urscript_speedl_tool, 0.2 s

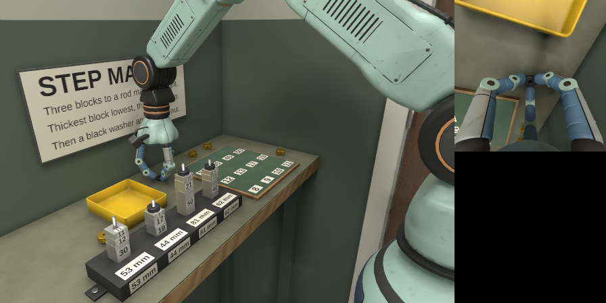R -169 350 703, -3 100 -2, -64 -1 77, 18, tips 0 -17 145, 14 8 145, -14 8 145. Base. Camera 354, 0 38 92, 100 1 0

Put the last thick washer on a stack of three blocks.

speedl(in_tool([-0.003, -0.001, -0.010, 0.00, 0.00, 0.00]), a=5)
rq_move(221)
set_thumb([0.000, -0.009, 0.002])
set_index([0.012, 0.006, 0.001])
set_middle([-0.012, 0.010, 0.003])
set_base([0.000, 0.000, 0.00])
